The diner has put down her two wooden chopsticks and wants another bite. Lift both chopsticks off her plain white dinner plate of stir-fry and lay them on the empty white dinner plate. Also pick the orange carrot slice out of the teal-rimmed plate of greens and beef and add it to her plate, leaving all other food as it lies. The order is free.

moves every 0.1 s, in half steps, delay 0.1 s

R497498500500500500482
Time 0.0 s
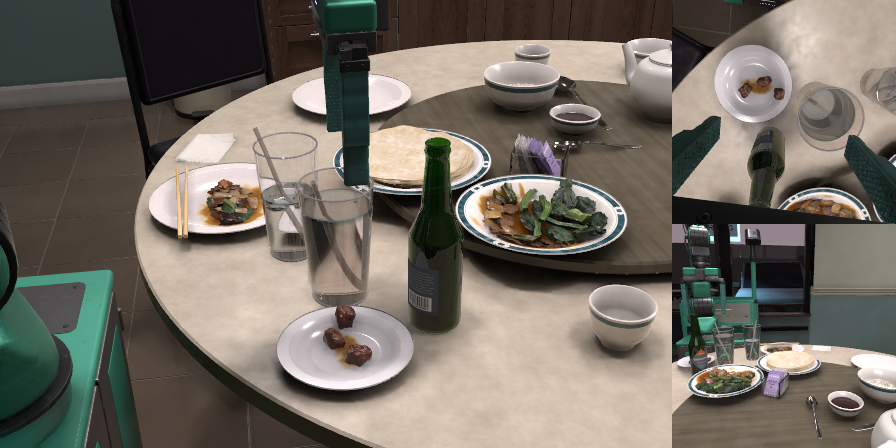C529 R496592453500600500486500599128e408476413

R485498510500492500500
R467498527500478500464
R442496547500466500500
R421496568500458500476
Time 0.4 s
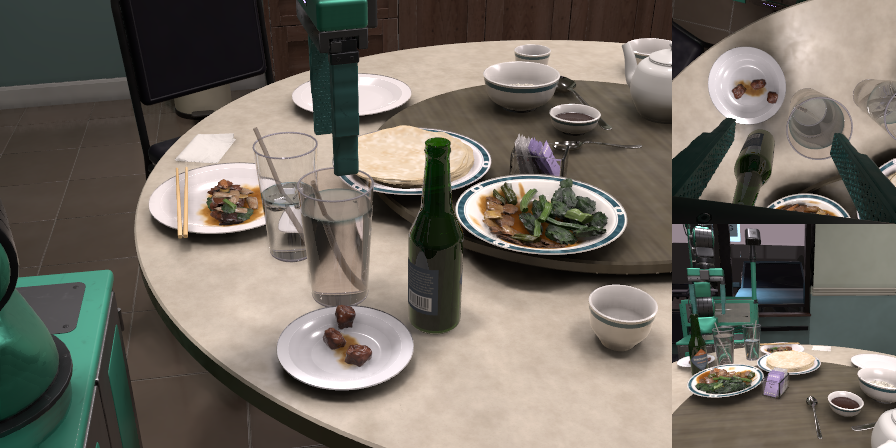C529 R491592457500600500475500597092e407476412

R408498579500452500500
R408498579500448500482
R407498580500446500500
R405496581501442501483
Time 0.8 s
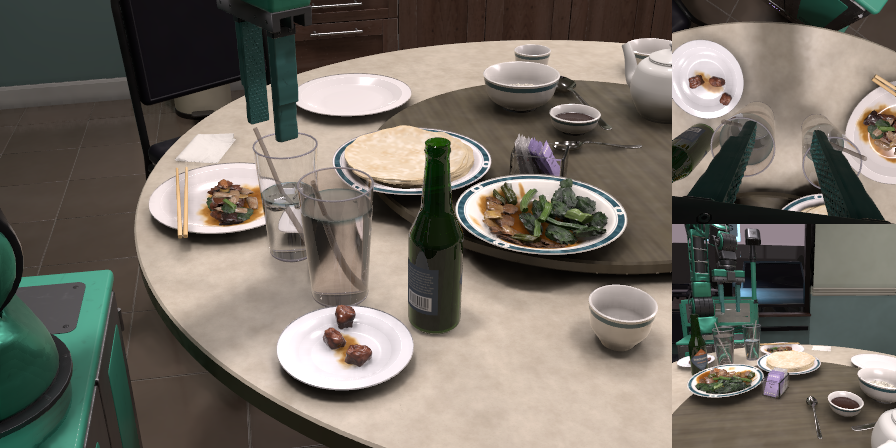C529 R472592474501600499441501581056e401476411

R407498580501440501500
R407502583501438501493
R414518584501440501500
R420538584501442501500
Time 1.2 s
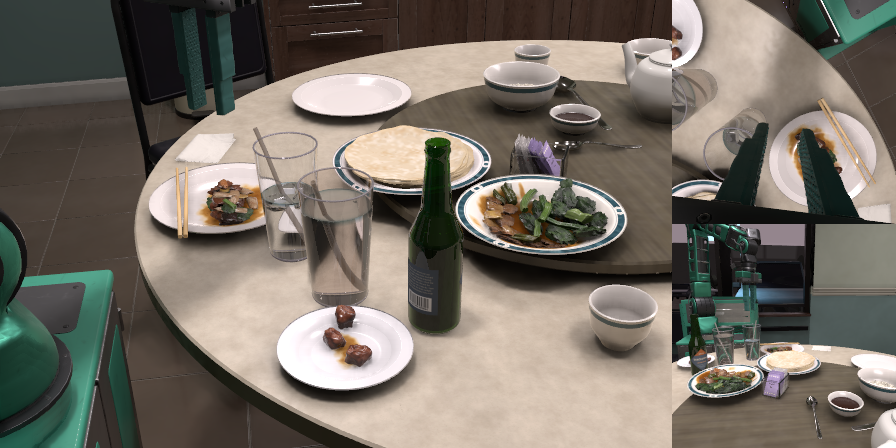C529 R452592492501600500411501546033e400476412

R434562578501444501500
R448580574501446501500
R462592568500452500500
R466598564500456500500
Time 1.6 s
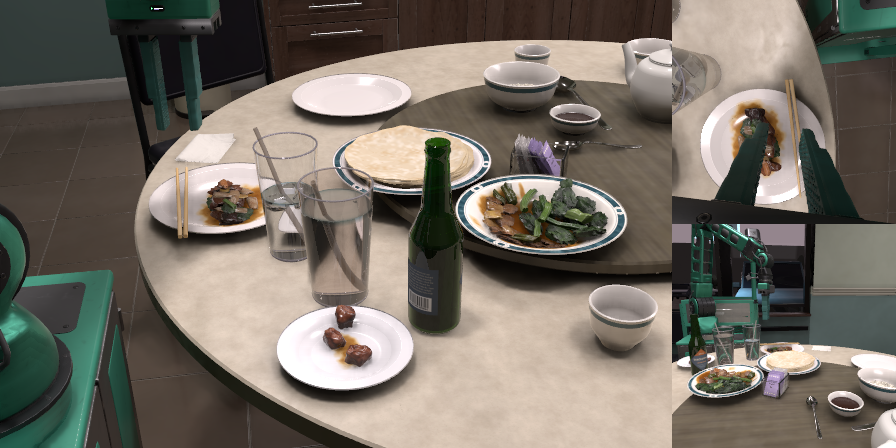C529 R439607509500600499400500506033e410478425

R474582552501466501500
R480564542503478500500
R487538526503488500500
hold
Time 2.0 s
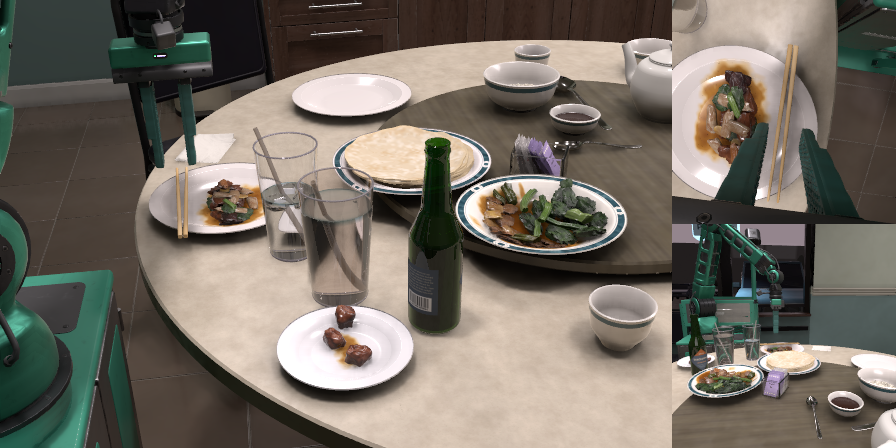C529 R434624520500600499401500483033e421483444

R499500501501500499500
R499498499
hold
hold
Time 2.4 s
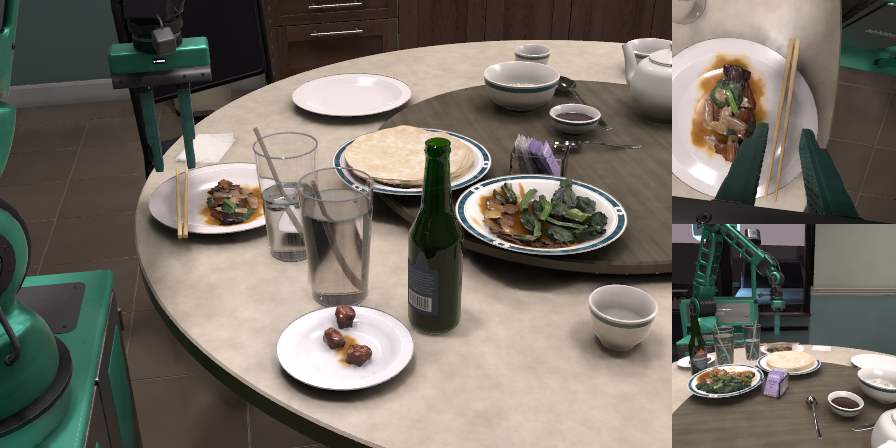C529 R434625521500600500402500482033e422484445

hold
R497496500
hold
hold
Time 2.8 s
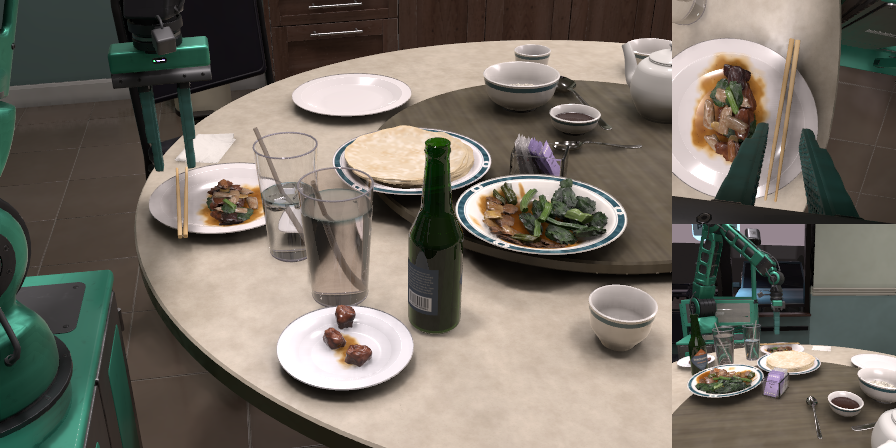C529 R434624521500600500402500482033e422484445

R497502500
R497520503
R499540507
R499554507
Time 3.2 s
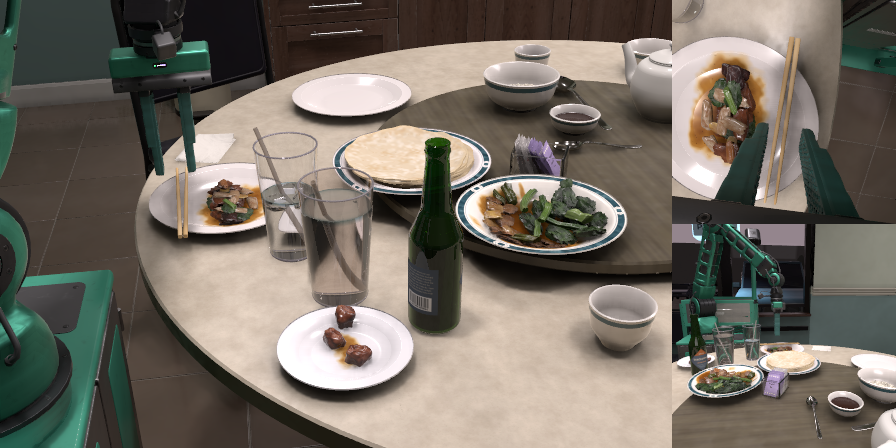C529 R434628521500600500402500482033e423484447

R499558507
R499550504
R497532500
R497516500
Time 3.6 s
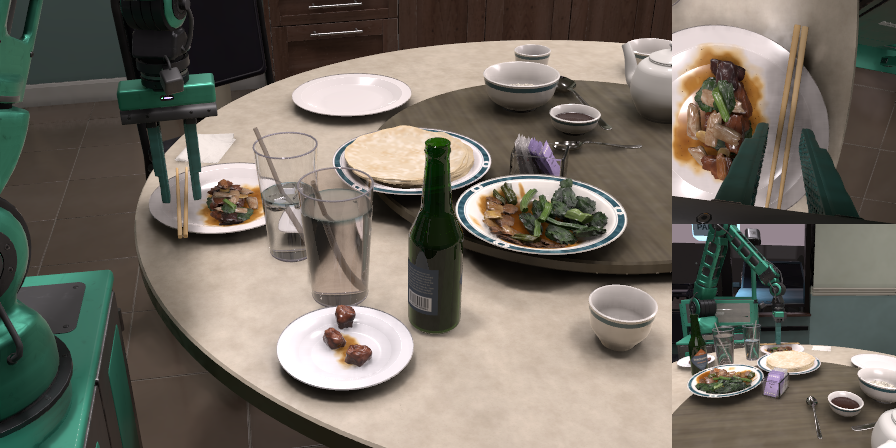C529 R434639522500600500402500482033e428489455

hold
hold
R497498500500500500476
hold
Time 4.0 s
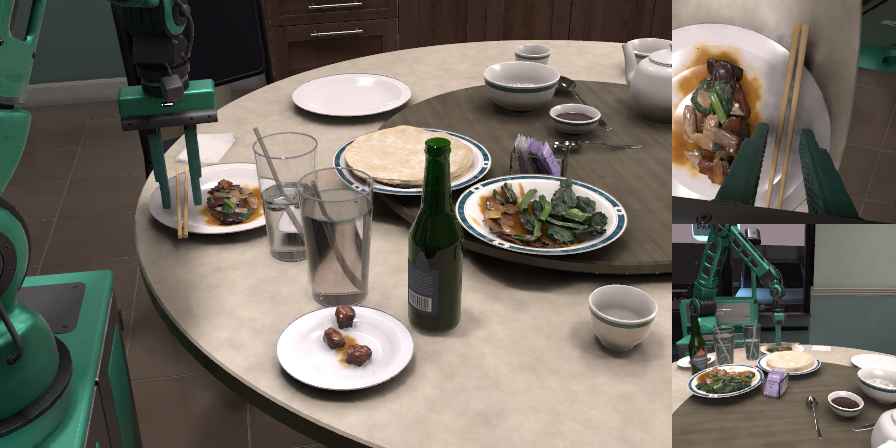C529 R434640522500600500402500482033e428490457

hold
hold
hold
hold
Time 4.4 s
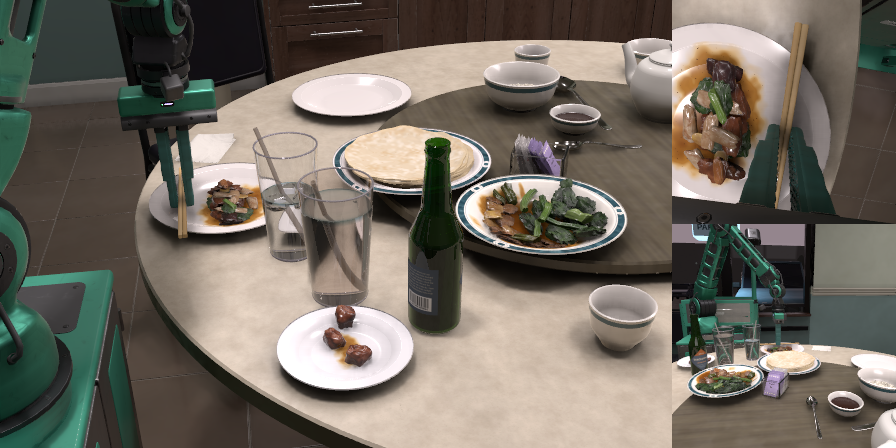C529 R434640522500600500402500482011e428490457

hold
hold
R499476499
R499454499
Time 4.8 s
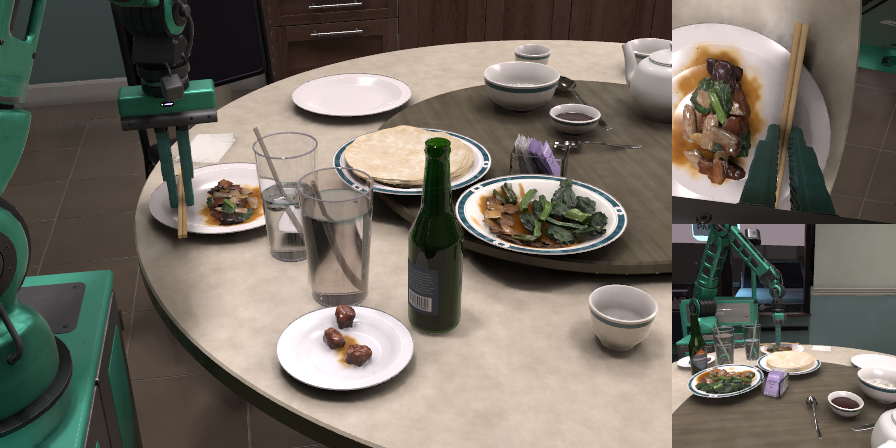C529 R434640522500600500402500482011e428490457

R497446500
R499452501
R497468500
hold
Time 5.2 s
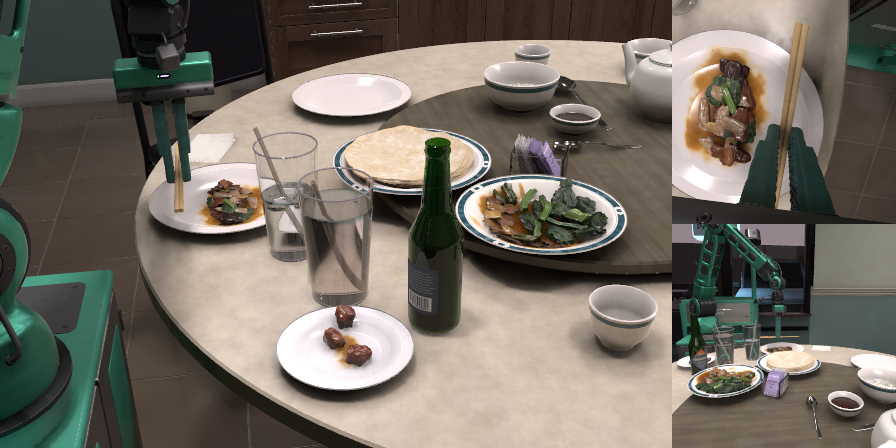C529 R434629522500600500402500482011e425486450

hold
hold
hold
hold
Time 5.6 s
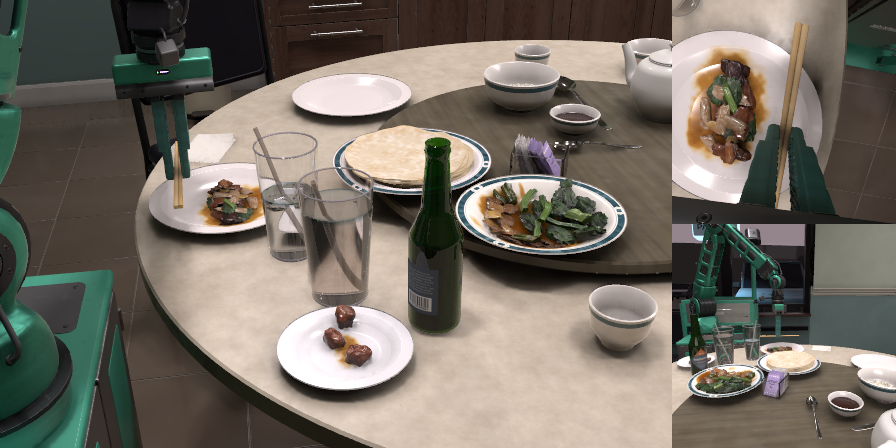C529 R434629522500600500402500482011e424486449

R512492522503492497500
R527486547504484496500
R540484572504478493500
R552482591505474491500
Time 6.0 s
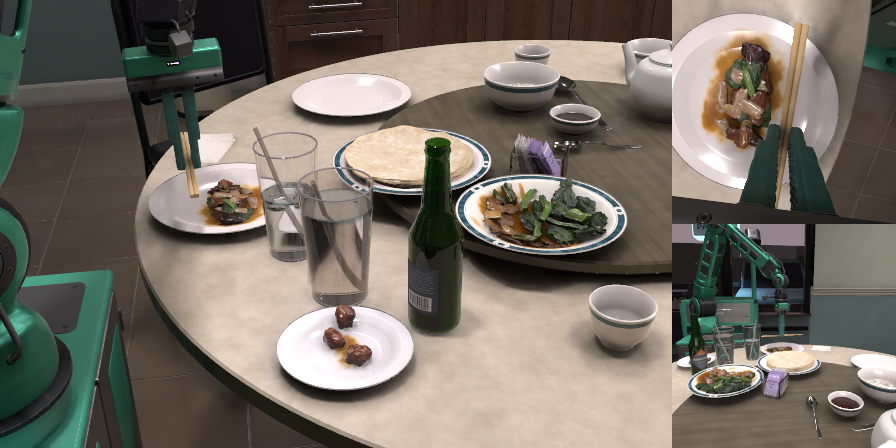C529 R438627529502600502403502474011e425487451

R559488601507472490500
R561492602508472488500
R559496607509468487500
R559498607509466487500
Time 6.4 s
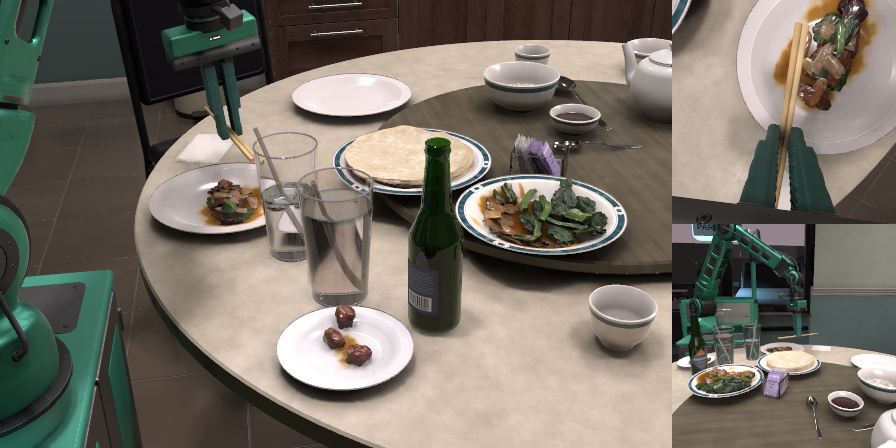C529 R452625551508599507412511455011e429493463

R561498608509466487500
R561498605511468488500
R561498608511466488500
R561498605511468488500
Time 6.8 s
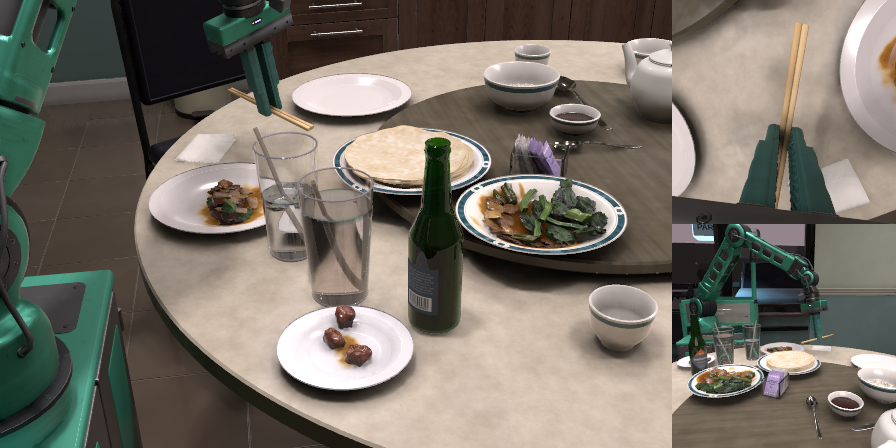C529 R465625575513598516427521435011e431502476

R558496608511470488500
R559498607510472490500
R558498605508476491500
R559500604508480491500
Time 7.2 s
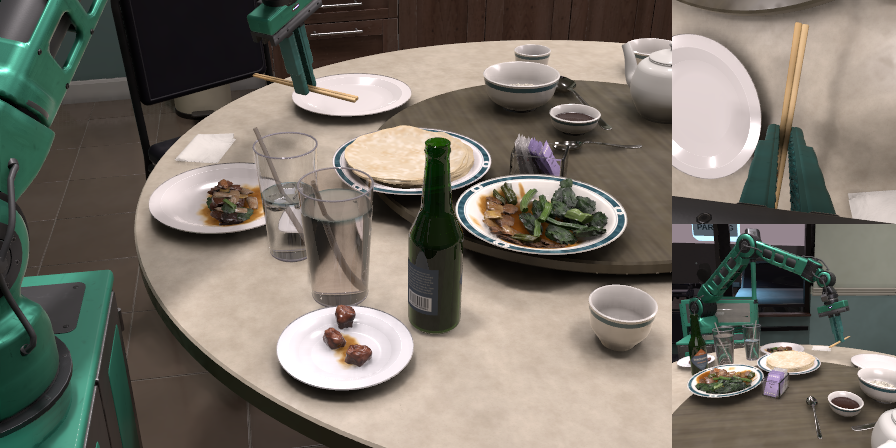C529 R479625598515596525445529422011e435515489

R553508598505486494500
R549520592504494496500
R537542569503498497500
R524564542
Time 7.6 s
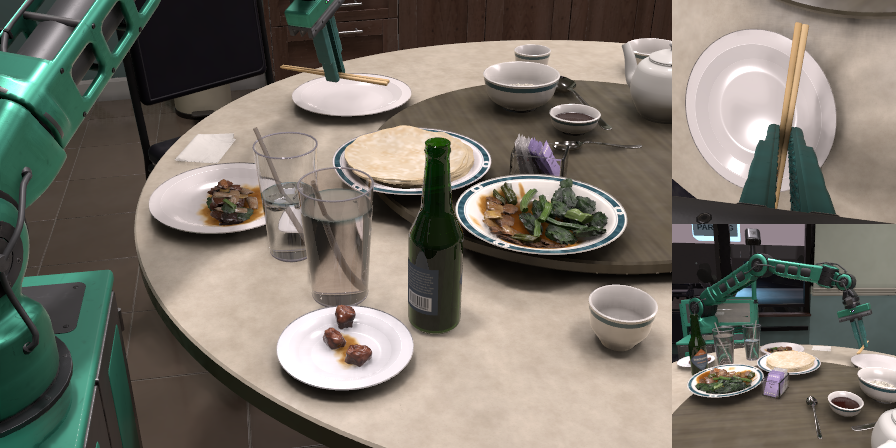C529 R491628619517594529453533418011e438537504

R512562519
R503544508
R497518500
R497508497
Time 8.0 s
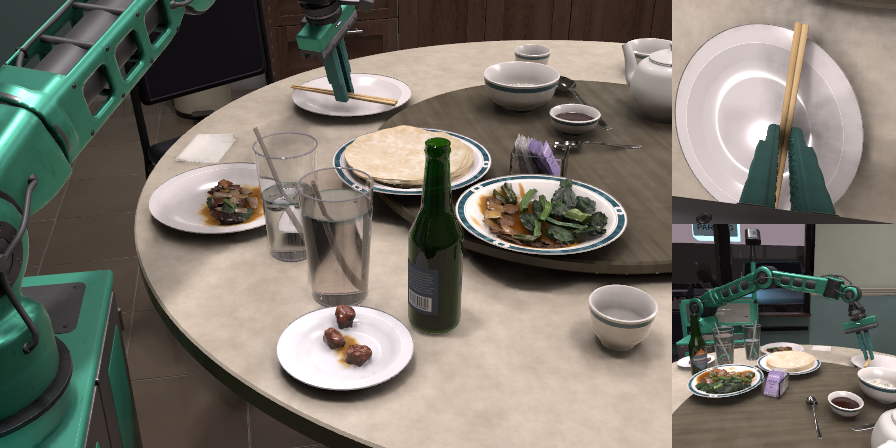C529 R493640623517594529453534418011e440551510

hold
hold
hold
hold
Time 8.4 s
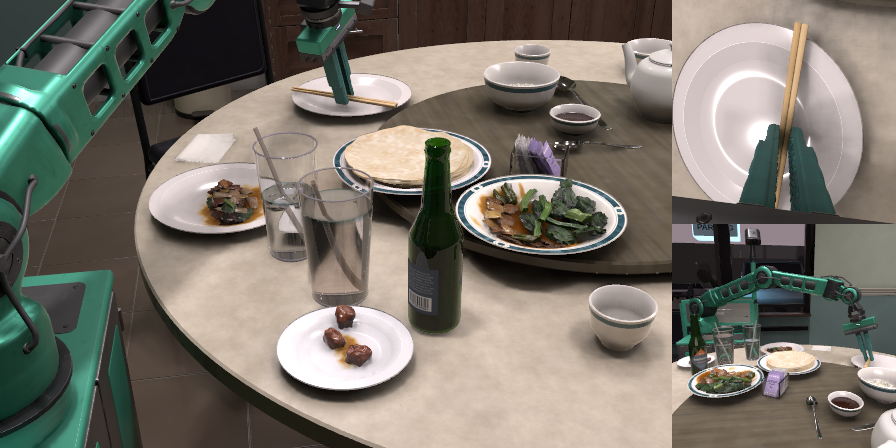C529 R493640623517594529454534418011e440551509

hold
hold
hold
R497498497500500500517
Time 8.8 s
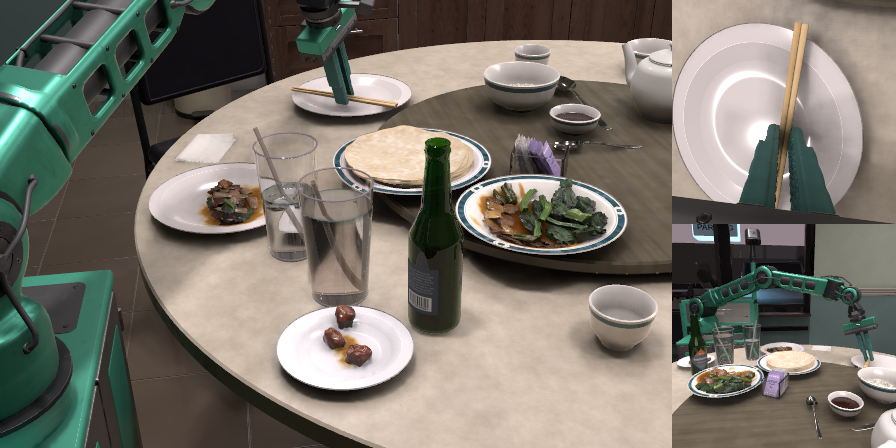C529 R493640623517594529454534418011e440551509

hold
hold
hold
hold
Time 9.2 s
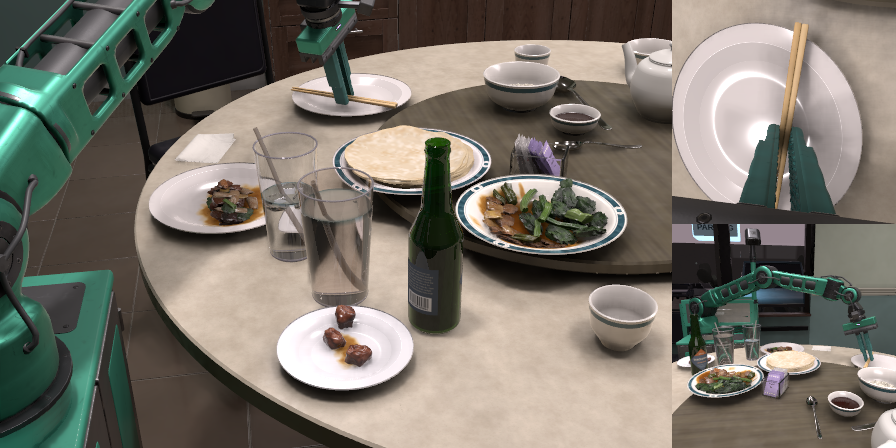C529 R493640623517594529454534418019e440551509

hold
R496492496
R493474490
R490456485
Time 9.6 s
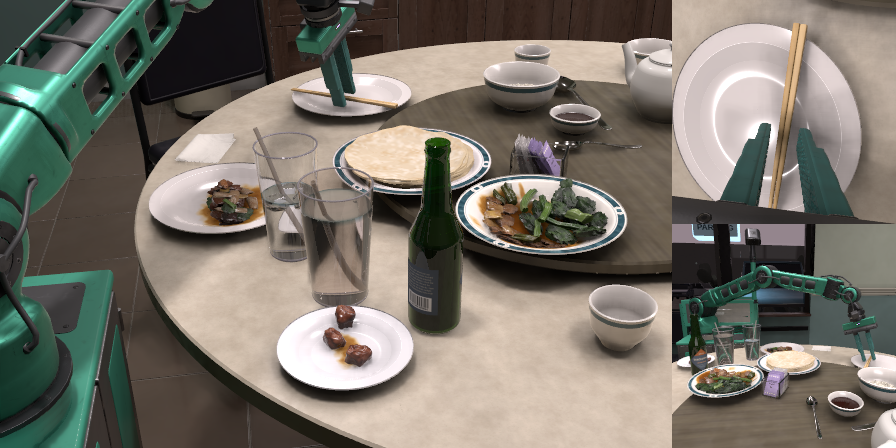C529 R493639622517594529454534418028e440550509

R489452482
R490458485
R493474490
hold
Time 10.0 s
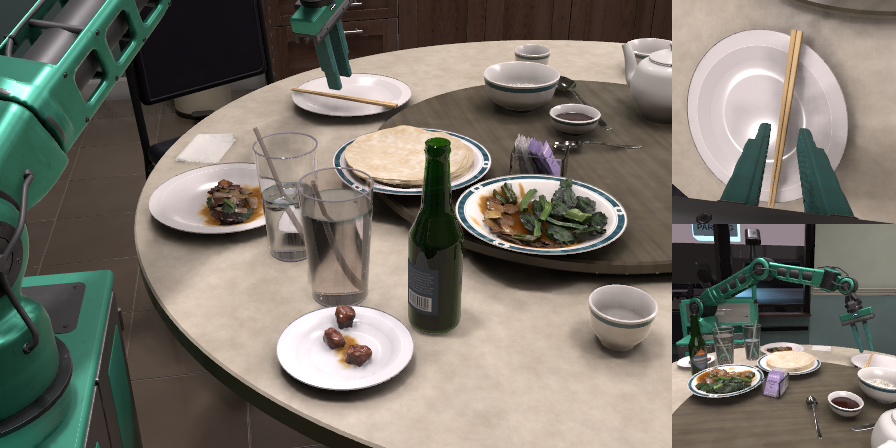C529 R491630619517594530454534418028e439542506

hold
hold
hold
hold
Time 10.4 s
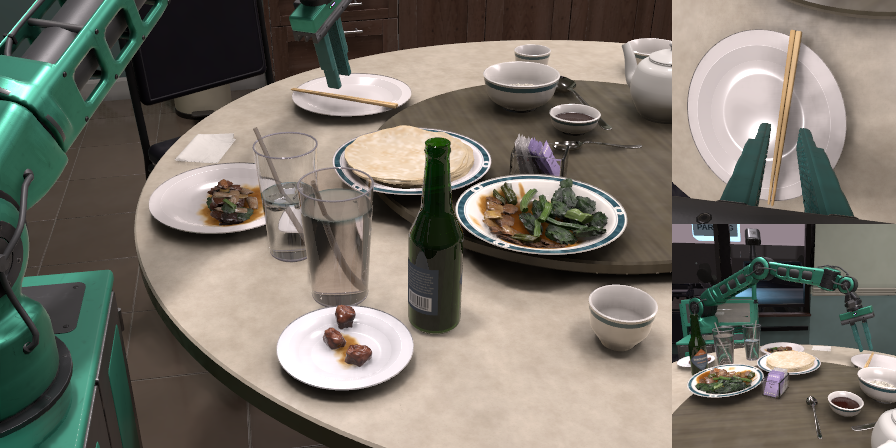C529 R491630619517594529454534418028e439541505

R506490479500502500504
R517480455497506500507
R528466428493514502500
R533464408489520503510
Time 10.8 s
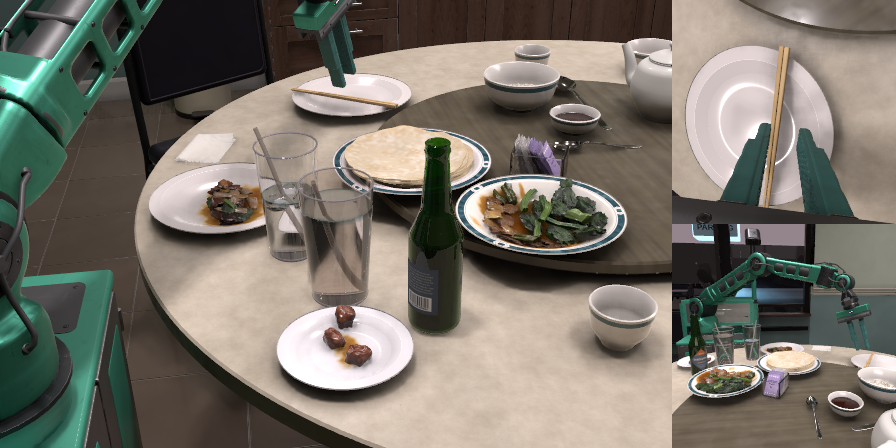C529 R494627613518595527451533419034e439536503

R540462395487524505500
R541468391486526503500
R544476388483528503500
R541482388482532505500
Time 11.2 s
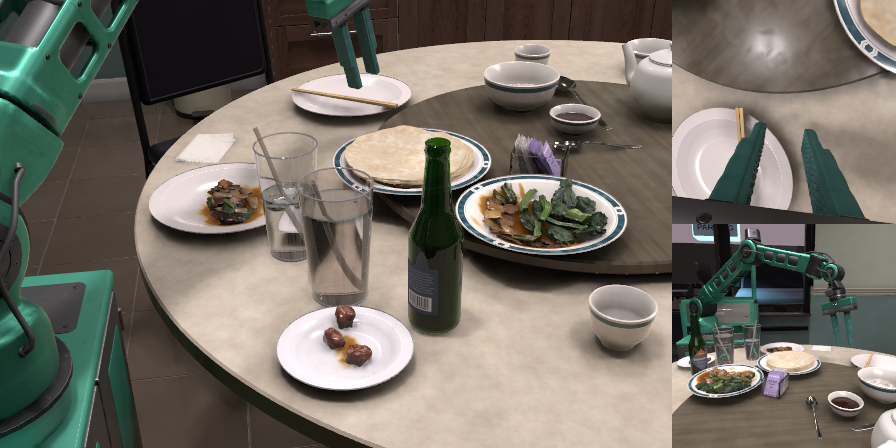C529 R503620590519597515436524427038e441523493

R541490388480534504500
R540492387480534504503
R541498385479536505500
R541496388479536505500
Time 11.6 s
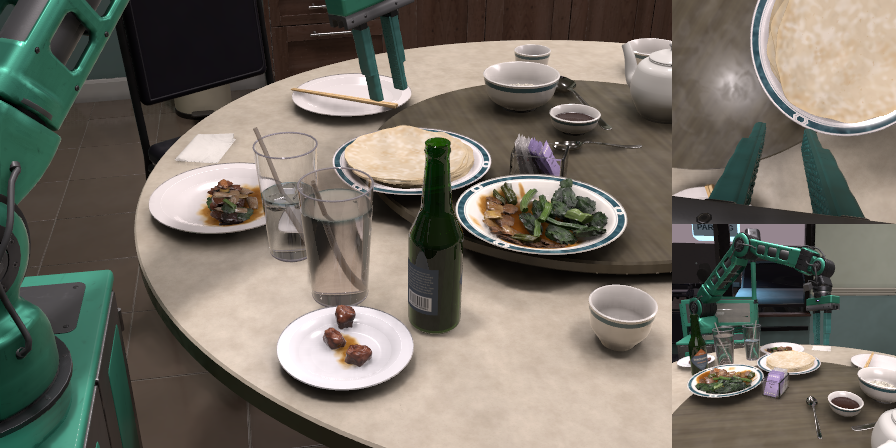C529 R513618565517598497418513444038e442517487

R540496390479534505500
R542498384479536505500
R538498385482536505500
R537496390482534505500
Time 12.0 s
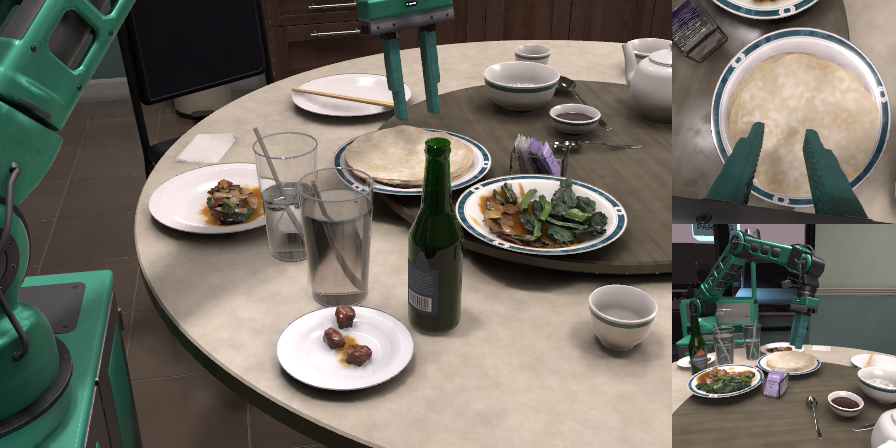C529 R522618540510597479406503467041e446516484

R540494390483532503500
R538498391483528503500
R541496385483528503500
R537498392486524503500
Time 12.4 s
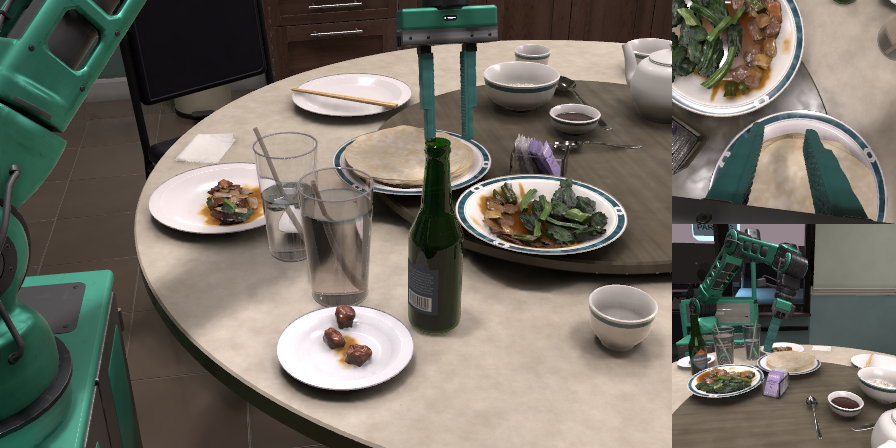C529 R531617516500594466401497490041e451516480

R540498392487520502500
R539500399490514502500
R531502417
R519498444499502499500
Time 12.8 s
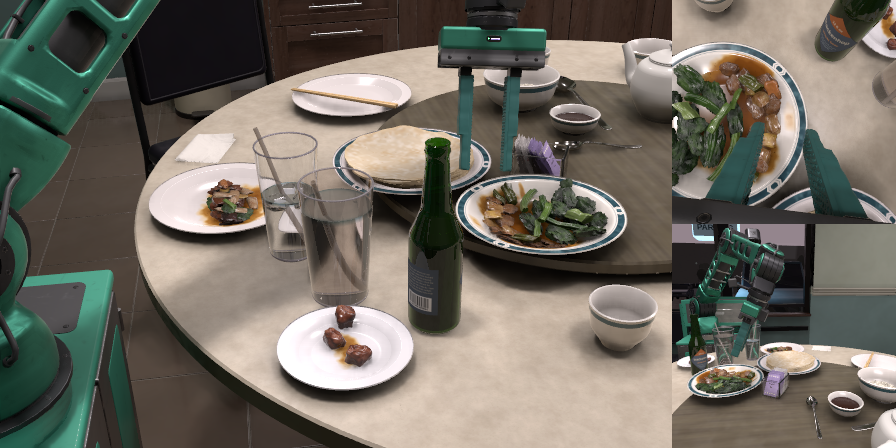C529 R540618493493591460400494504041e457517476

R509498470
R503498491
hold
hold
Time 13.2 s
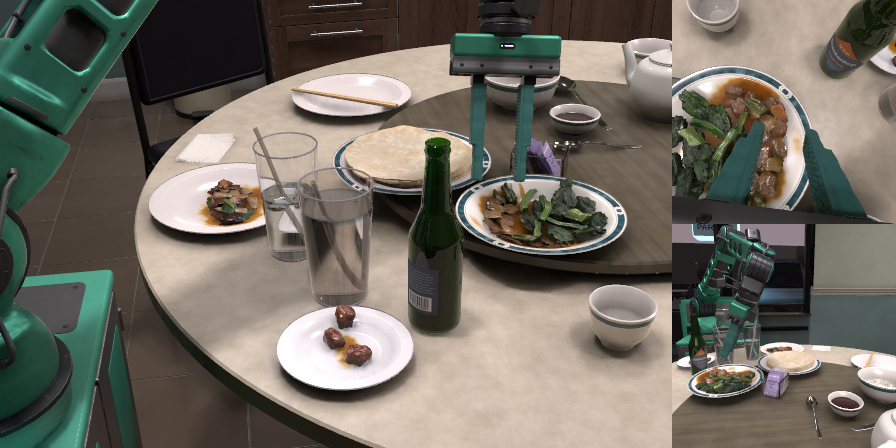C529 R542617487494591459400495504041e459515474

hold
hold
hold
R497498503
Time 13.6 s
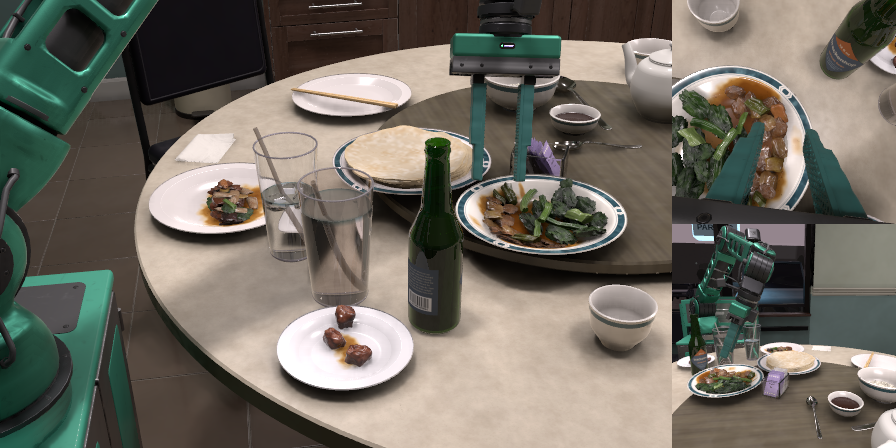C529 R542618488494591459400495504041e459515474

hold
hold
hold
R499506486499504501505
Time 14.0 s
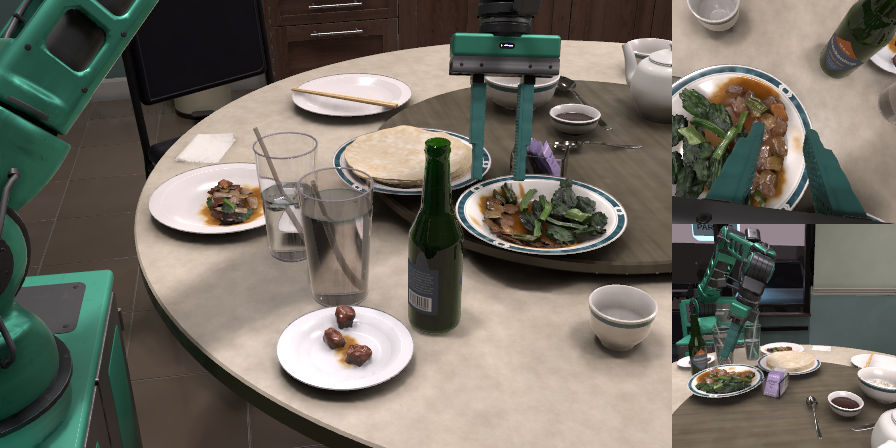C529 R542618488494591459400495504041e459515474

R502518472497508503507
R504530457496512504500
R505532453494512503500
R504526460494510503500
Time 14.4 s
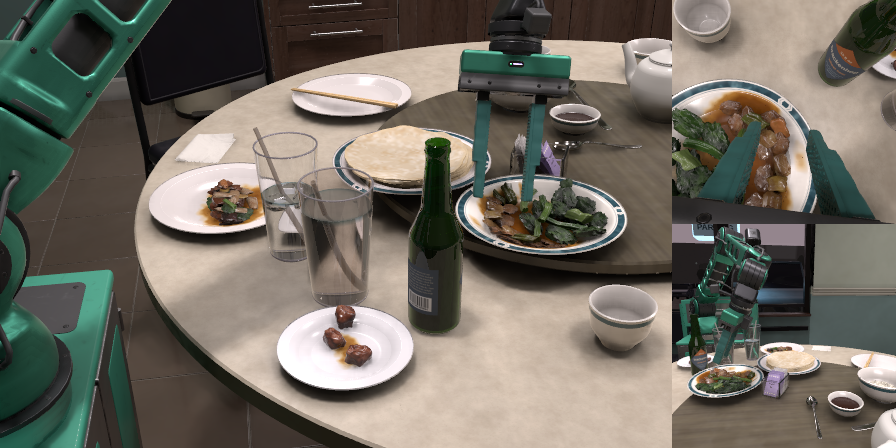C529 R543623481489590458401493511048e462517473

R500516473497508503500
R499506486
hold
hold
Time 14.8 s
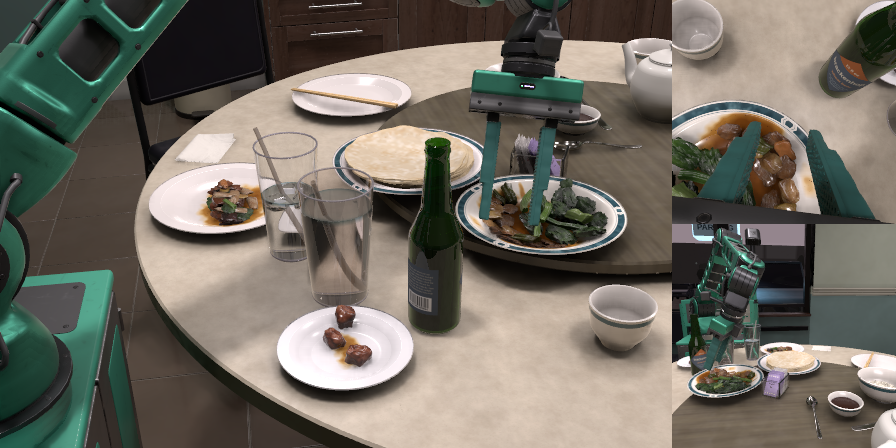C529 R544626476485589457402491516048e466519472

hold
R496500502491510497481
R492500503483520498500
R490502505480522498500
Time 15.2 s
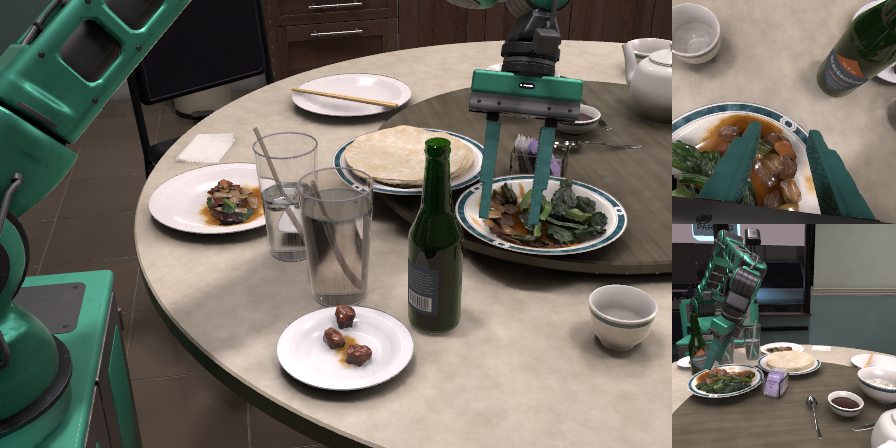C529 R543626476484587454403493521048e466521473

R492500503480522495500e526588554
R492502503481520496500
R492502503487514499500
R494504500493508499500
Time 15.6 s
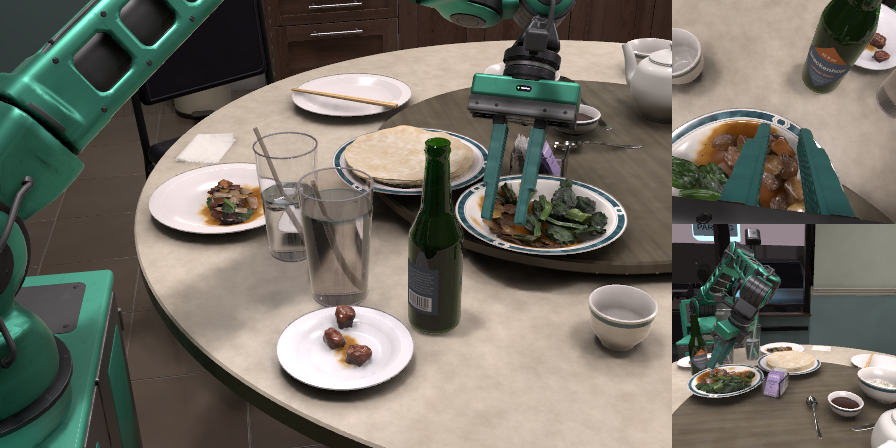C529 R542627477477581445407499537029e467532483

R494506500
R497504497
hold
hold
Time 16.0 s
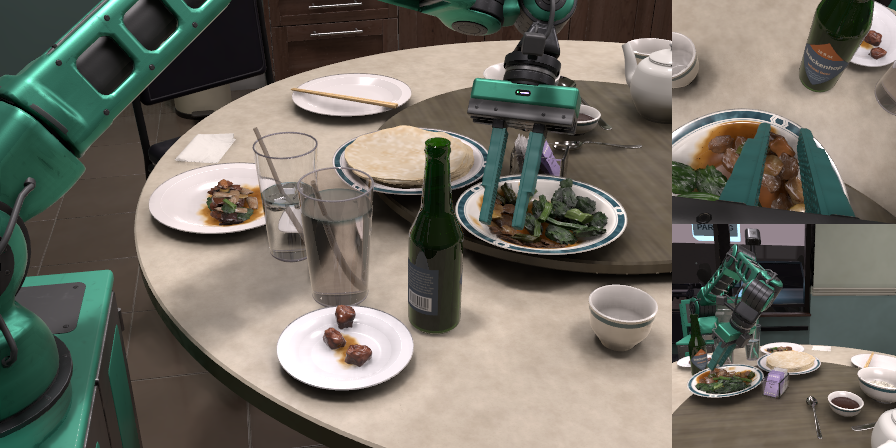C529 R542628477477580444408500539029e467535485

R497498500
hold
R497502500
R499504499
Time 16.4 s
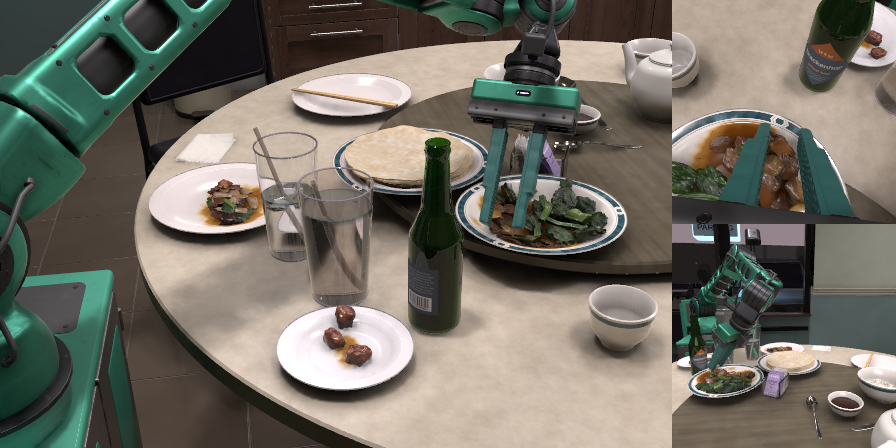C529 R542628477477580444408500539029e467535485

R497504497
R496504499
R497502500
hold
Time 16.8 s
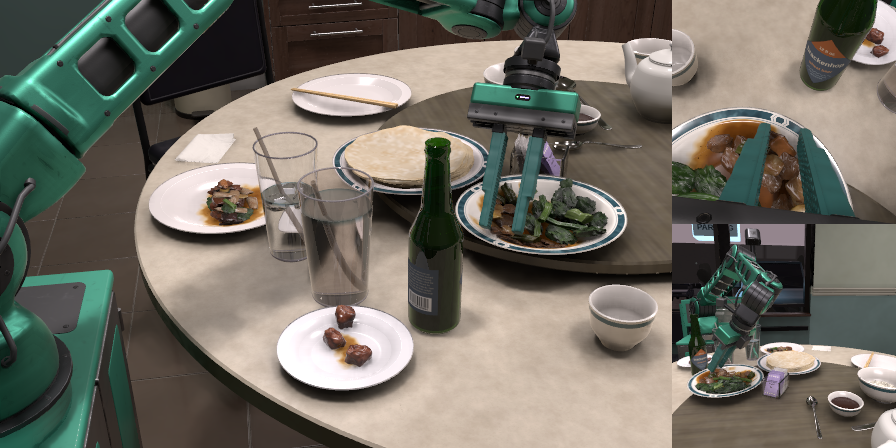C529 R542630477477580444408500539029e468536485

R497500500
hold
hold
hold
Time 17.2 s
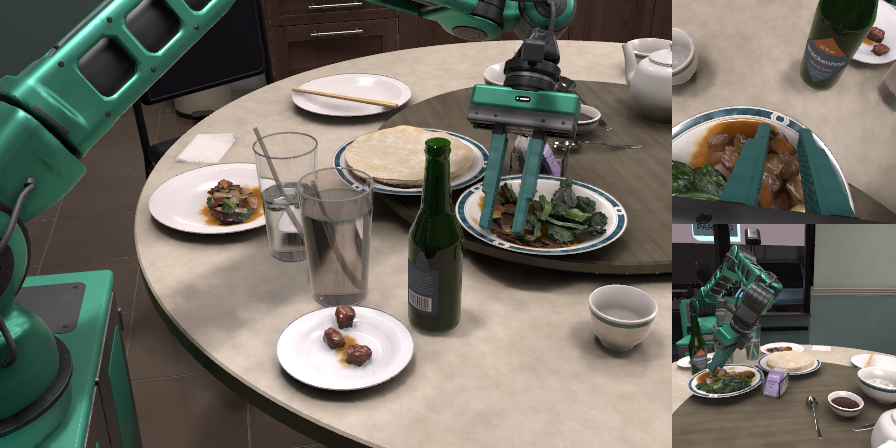C529 R542630477477580444408500539029e468536485

R499496499500500500497
hold
R496498499
R496498499500500500497
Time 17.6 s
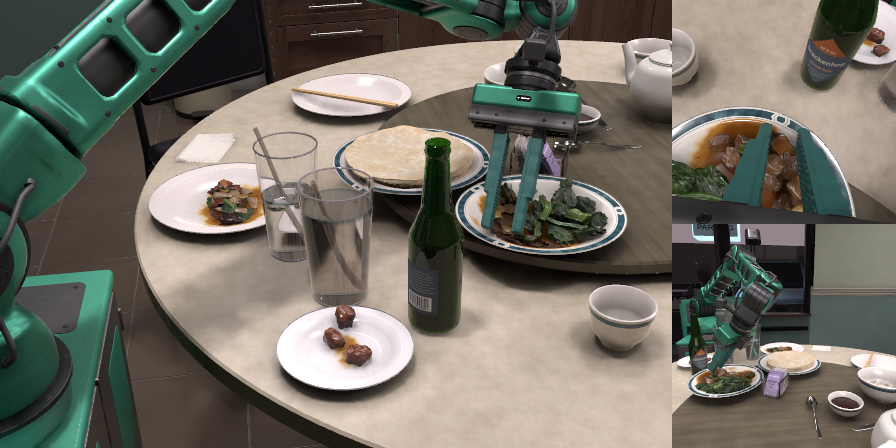C529 R542630477476580444408500539026e468536485

R497498500
R497498500500500500497
hold
R499498499501500499497
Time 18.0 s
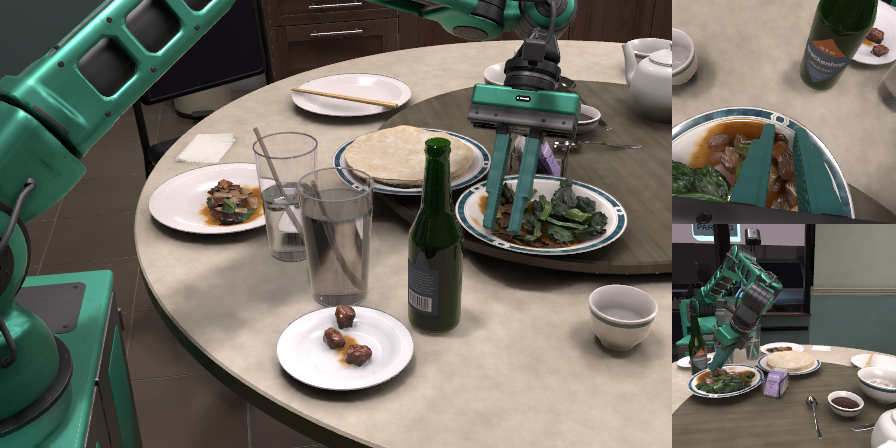C529 R542630477476580444408500539020e468536485

hold
hold
hold
hold
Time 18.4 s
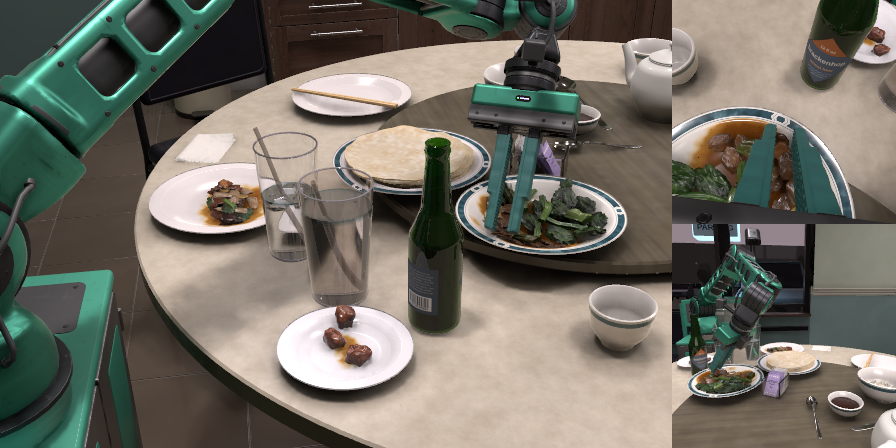C529 R542630477477580445408500539017e468536484

R496492499
R497484500500498500537
R500482503509490503500
R503484503517482505500
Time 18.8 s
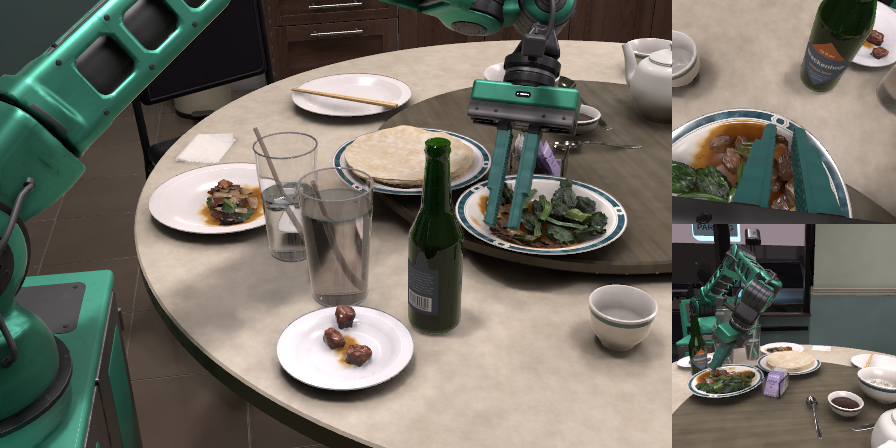C529 R542628477477580445407499537017e467535485

R506484500520478505500
R506490503520476505500
R504492504519478506500
R503494503517480505500
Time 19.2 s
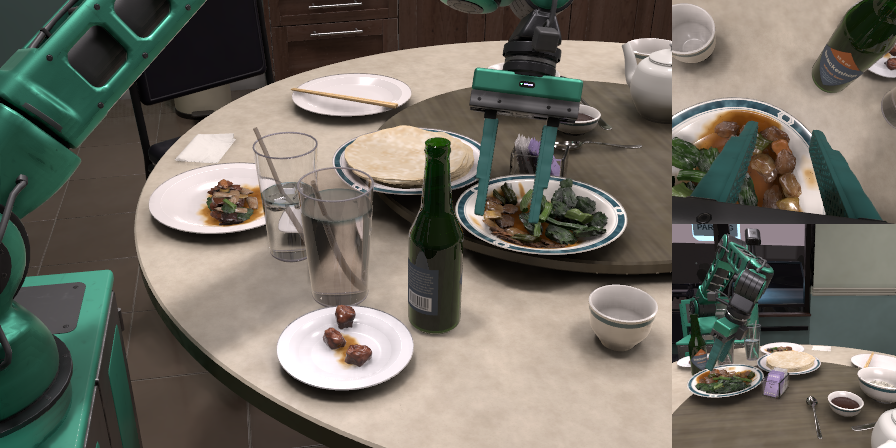C529 R544626478482587453403491520054e467525477

R500498503
hold
hold
hold
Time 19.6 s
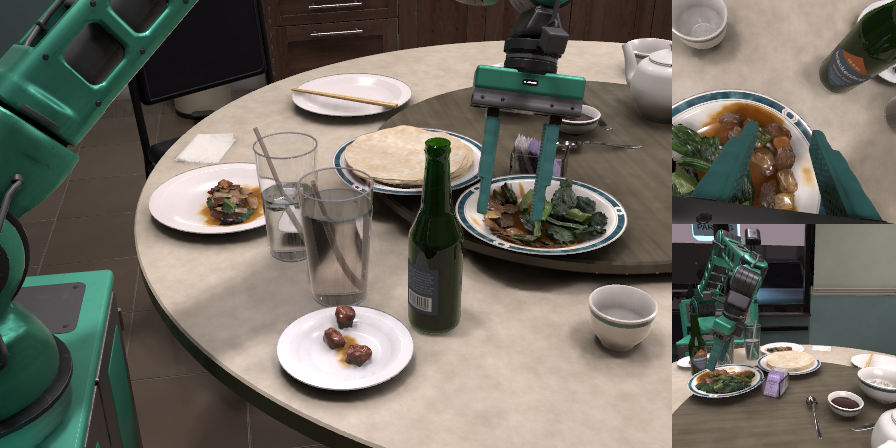C529 R544626478484589457402488513054e467521472

R497498500489512503500
R497498503476526508500
R497502509468536514500
R496498510465538514500
